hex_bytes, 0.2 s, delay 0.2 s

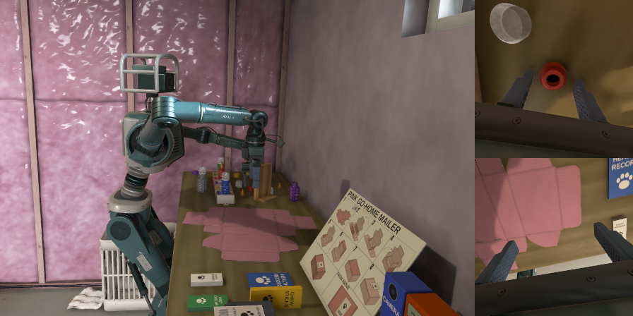R 69 342 1271, 0 100 0, 6 0 -100, 110. L 96 572 2020, 0 100 0, 99 0 10, 58. Base. Camera 1424, 1 21 98, 100 -4 0

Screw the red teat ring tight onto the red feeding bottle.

80080080080080080000080780483580080080079F800800800
